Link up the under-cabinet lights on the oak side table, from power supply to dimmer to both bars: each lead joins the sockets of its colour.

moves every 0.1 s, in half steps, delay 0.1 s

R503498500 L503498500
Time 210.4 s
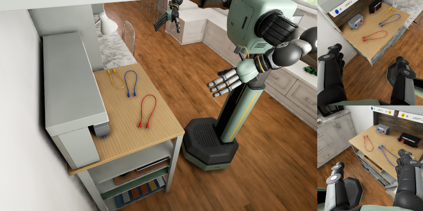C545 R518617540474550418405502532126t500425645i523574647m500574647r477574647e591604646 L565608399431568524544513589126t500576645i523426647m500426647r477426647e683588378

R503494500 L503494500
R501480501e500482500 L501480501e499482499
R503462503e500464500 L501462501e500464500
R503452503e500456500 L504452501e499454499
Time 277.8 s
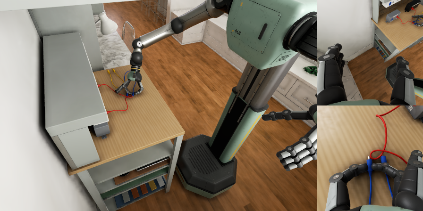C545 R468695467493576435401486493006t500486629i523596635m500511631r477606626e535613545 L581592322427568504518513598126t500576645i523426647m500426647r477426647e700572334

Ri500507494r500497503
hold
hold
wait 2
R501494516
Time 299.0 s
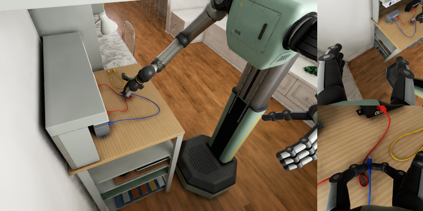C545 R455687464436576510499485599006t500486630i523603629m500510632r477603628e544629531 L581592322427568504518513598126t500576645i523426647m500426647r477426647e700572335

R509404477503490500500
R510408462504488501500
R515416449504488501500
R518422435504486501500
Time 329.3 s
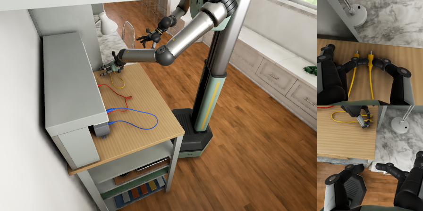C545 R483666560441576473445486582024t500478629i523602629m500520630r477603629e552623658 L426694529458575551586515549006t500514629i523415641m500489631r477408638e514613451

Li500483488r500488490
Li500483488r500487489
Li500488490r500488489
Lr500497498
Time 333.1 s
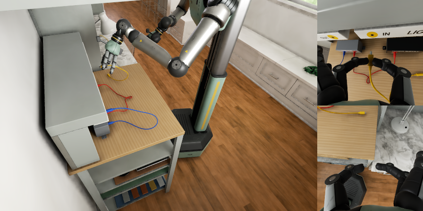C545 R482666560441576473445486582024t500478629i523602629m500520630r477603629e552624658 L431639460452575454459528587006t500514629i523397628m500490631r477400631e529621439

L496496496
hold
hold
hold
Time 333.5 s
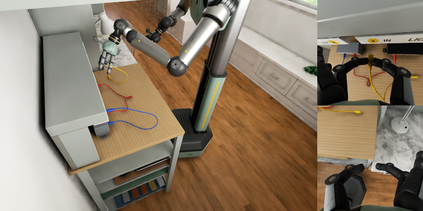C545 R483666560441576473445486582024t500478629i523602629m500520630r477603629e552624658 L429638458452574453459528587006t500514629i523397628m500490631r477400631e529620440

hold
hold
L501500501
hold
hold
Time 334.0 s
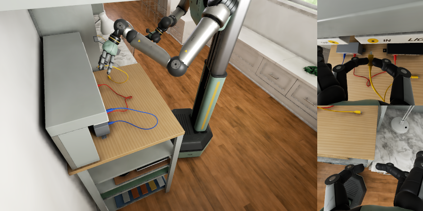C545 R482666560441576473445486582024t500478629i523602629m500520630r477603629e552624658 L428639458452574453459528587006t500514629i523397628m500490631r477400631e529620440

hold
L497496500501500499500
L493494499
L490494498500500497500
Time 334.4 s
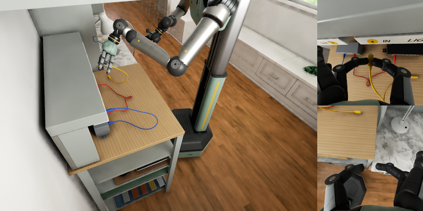C545 R483666560441576473445486582024t500478629i523602629m500520630r477603629e552624658 L428638458452575454459528587006t500514629i523397628m500490631r477400631e528621441

L489494500501500496500
L489494500
L493494499501498499500
L494496497
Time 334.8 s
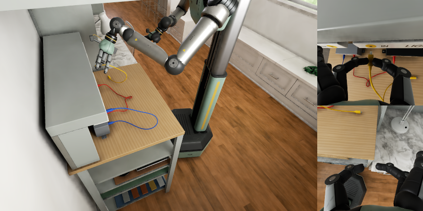C545 R482666560441576473445486582024t500478629i523602629m500520630r477603629e552624658 L425638458454576454459528587006t500514629i523397628m500490631r477400631e526621443

L493498496
L493498496
L494498494
L496498496
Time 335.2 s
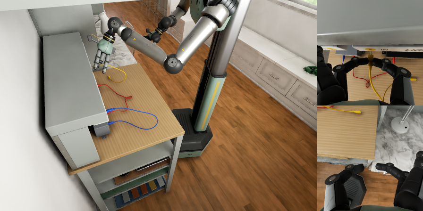C545 R482666560441576473445486582024t500478629i523602629m500520630r477603629e552624658 L423638457455576454459528587006t500514629i523397628m500490631r477400631e525620445

L494498497
L494498497
L494498497
L492498497
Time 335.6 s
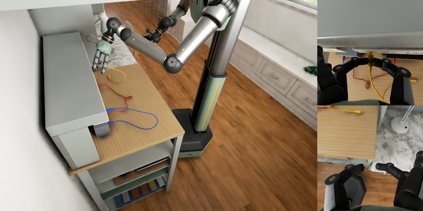C545 R483666560441576473445486582024t500478629i523602629m500520630r477603629e552624658 L422638456455576454459528587006t500514629i523397628m500489631r477400631e524620445

hold
L493498496
L494500497
hold
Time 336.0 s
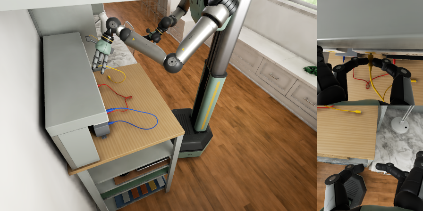C545 R483666560441576473445486582024t500478629i523602629m500520630r477603629e552624658 L421638456455576454459528587006t500514629i523397628m500489631r477400631e524620446

hold
hold
L499498499t500490494m500517490r500503503
L500498500t500501500m500501500r500499500
L503498500m500499500r500500499
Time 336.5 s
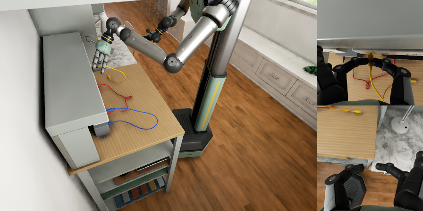C545 R483666560441576473445486582024t500478629i523602629m500520630r477603629e552624658 L421638456455576454459528587006t500514630i523397628m500490631r477401632e524620446

L507498501t500501500r500499499
L514498506t500501500m500499500
L520498509500496500500t500502500m500498500
L521502507500494500500t500505500m500495500
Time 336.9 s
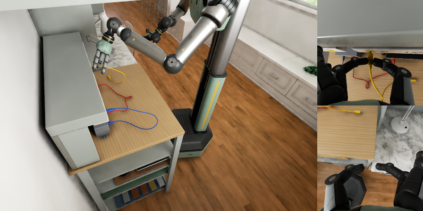C545 R482666560441576473445486582024t500478629i523602629m500520630r477603629e552624658 L423638457455576454459528587008t500515629i523397628m500489631r477400631e524620445

L520504506500494500500t500505500i500500501m500494500r500499499
L514506503500494500500
L507504501i500501501r500498499
hold
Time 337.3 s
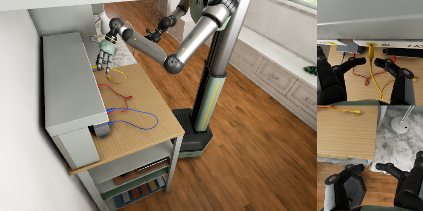C545 R483666560441576473445486582024t500478629i523602629m500520630r477603629e552624658 L426639458457576452455528585018t500519629i523396628m500483631r477399630e525619443

Li500501501
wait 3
Lt500496500m500504500
L503500500t500494500m500506500
hold
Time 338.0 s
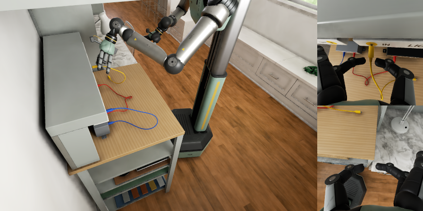C545 R483666560441576473445486582024t500478629i523602629m500520630r477603629e552624658 L426639458457576452455528585019t500519629i523397629m500483631r477398629e525619443

Lt500496500m500506500
Lt500497499m500506499
Lt500497499m500506499
Lt500496500m500506500
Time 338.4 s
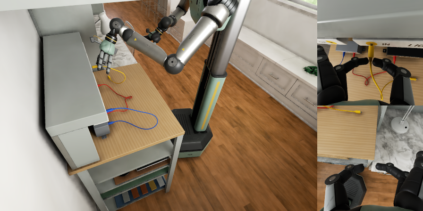C545 R482666560441576473445486582024t500478629i523602629m500520630r477603629e552624658 L426639458457576452455528585006t500514629i523397629m500490631r477398629e525619443

Lt500496500m500501500
L503498500t500497498m500506496
Lt500490493i500503502m500518487r500504503
Lt500484488i500506505m500527478r500506505
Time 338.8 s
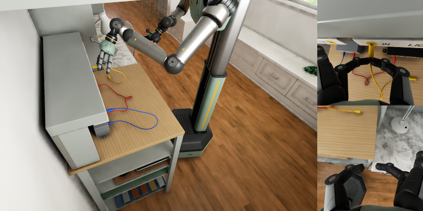C545 R483666560441576473445486582024t500478629i523602629m500520630r477603629e552624658 L426639458457576452455528585002t500512630i523397629m500492632r477398629e525619443

Lt500481486i500506505m500530474r500506505
Li500506505r500506505
Lt500481485i500506505r500506505
Li500507505m500530473r500507505
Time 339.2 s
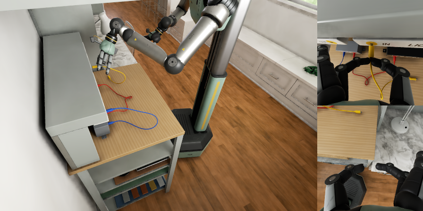C545 R483666560441576473445486582024t500478629i523602629m500520630r477603629e552624658 L426639458457576452455528585001t500512630i523404634m500493632r477404635e525619443

Li500507505r500507504
hold
L500498497i500504503r500505503
L497498497i500502501r500507504
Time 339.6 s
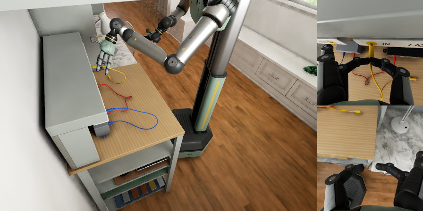C545 R483666560441576473445486582024t500478629i523602629m500520630r477603629e552624658 L426639458457576452455528585001t500512630i523411640m500493632r477412640e525619443

L494496494
L492496491i500499499
L487494490
L483494488
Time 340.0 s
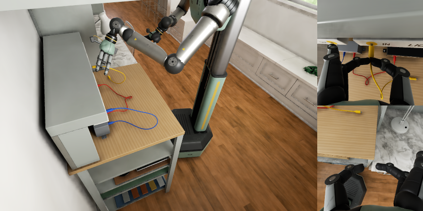C545 R483666560441576473445486582024t500478629i523602629m500520630r477603629e552624658 L426639458457576452455528585001t500512629i523416643m500493632r477419644e525619443

L482496487
L483498486
L480498483
L485500487r500502500
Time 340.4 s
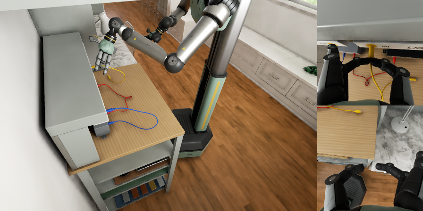C545 R483666560441576473445486582024t500478629i523602629m500520630r477603629e552624658 L425638458457576452455528585001t500511629i523416643m500492632r477419644e524619444

hold
Lr500502501
hold
hold
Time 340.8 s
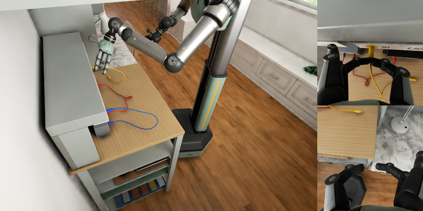C545 R483666560441576473445486582024t500478629i523602629m500520630r477603629e552624658 L425638458457576452455528585001t500511629i523416643m500492632r477421644e524619445

L490500490
L493498493
L499498496
L501496499
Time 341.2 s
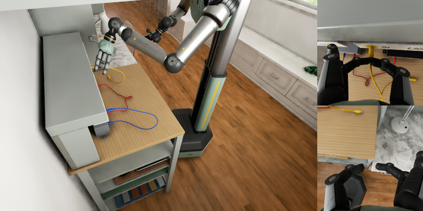C545 R483666560441576473445486582024t500478629i523602629m500520630r477603629e552624658 L425638458457576452455528585001t500511629i523416643m500492632r477422645e524619444

L504496501
L507496501
hold
Lt500483488i500496498m500527478r500502500
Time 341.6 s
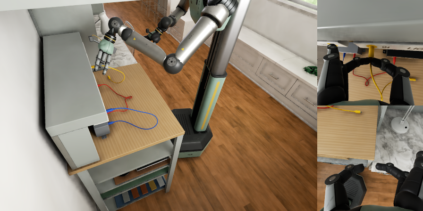C545 R482666559441576473445486582024t500478629i523602629m500520630r477603629e552624658 L425638458457576452455528585001t500511630i523416643m500493632r477422645e524619443

Lr500501500
Lt500482486m500529475
L503498500t500480484m500531472
hold
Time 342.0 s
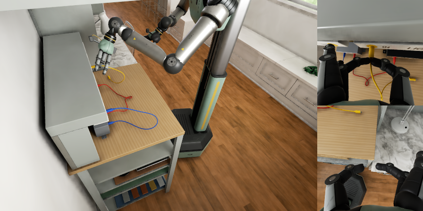C545 R482666560441576473445486582024t500478629i523602629m500520630r477603629e552623658 L425638458457576452455528585001t500512630i523413641m500493633r477423645e524619443

hold
Lt500479484
L503498500
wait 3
Lm500532471
Lt500483487i500498499m500527476r500496498
L504496501t500495494i500493495m500510489r500487493
Lt500509499i500487490m500490497r500481489
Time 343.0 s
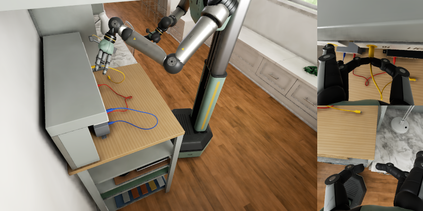C545 R482666560441576473445486582024t500478629i523602629m500520630r477603629e552624658 L425638458457576452455528585001t500511630i523412640m500493633r477422645e524619443

Lt500514499m500483498r500482489
Lt500516500m500479501r500485489
Lt500510500i500496496m500488501
Lt500504500i500497497m500496500
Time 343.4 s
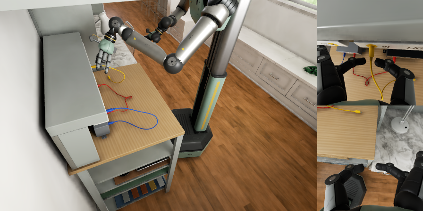C545 R483666560441576473445486582024t500478629i523602629m500520630r477603629e552624658 L425638458457576452455528585024t500522629i523400632m500480630r477402633e524619443

hold
hold
hold
Li500496496
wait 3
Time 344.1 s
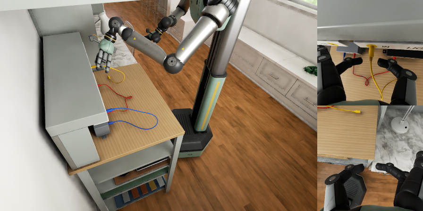C545 R482666560441576473445486582024t500478629i523602629m500520630r477603629e552624658 L425638458457576452455528585033t500526629i523400632m500476631r477397629e524619443

L507488504
L515472513
L529460524
L546456536500500503500
L553470552498502510500
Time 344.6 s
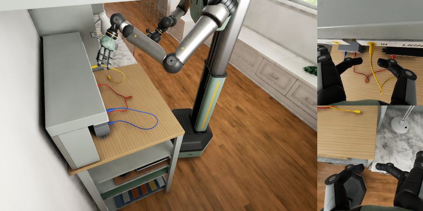C545 R482666560441576473445486582024t500478629i523602629m500520630r477603629e552624658 L428633461457576452455528585033t500526629i523400632m500476631r477397629e523617442

L554494570498504518500
L541514582497504525500
L523524587497506531500
L510528585498514530500
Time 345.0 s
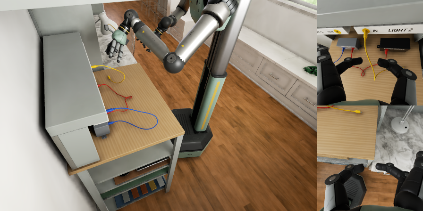C545 R483666560441576473445486582024t500478629i523602629m500520630r477603629e552624658 L438631475446569452454523585033t500526629i523400632m500476631r477397629e523612436

L505528579503526525500
L503528569505536517500
L504528561507542510500
L501530555510544504500
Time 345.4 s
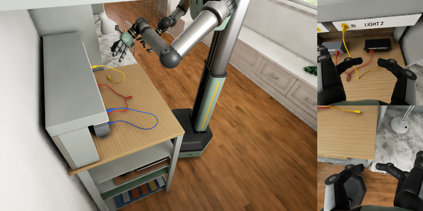C545 R482666560441576473445486582024t500478629i523602629m500520630r477603629e552624658 L439637493427557464466515593032t500526629i523400632m500476631r477397629e519605433

L498534552507546499500
L497536545506546494500e585592515
L494536537503542492500e594604536
L493540527502542487500e587598558
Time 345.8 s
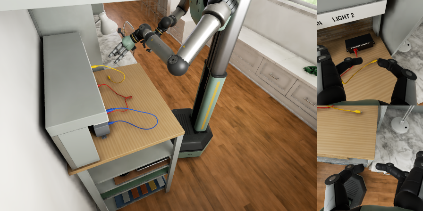C545 R483666560441576473445486582024t500478629i523602629m500520630r477603629e552624658 L438644506419559493498510600032t500526629i523400632m500476630r477397629e531616433

L491544520499542484500
L490546513496542484500
L489550511493544482500
L487550507492542480500e463498534
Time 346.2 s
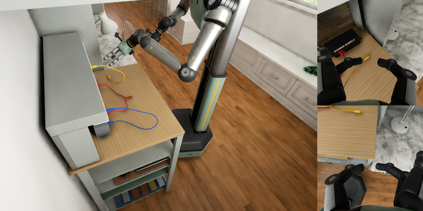C545 R483666560441576473445486582024t500478629i523602629m500520630r477603629e552624658 L436654511427567517530509595032t500526629i523400632m500476630r477397629e543633446

L486548503489542480500
L484548498486542483500
L486550497485542484500
L484552496483540486500
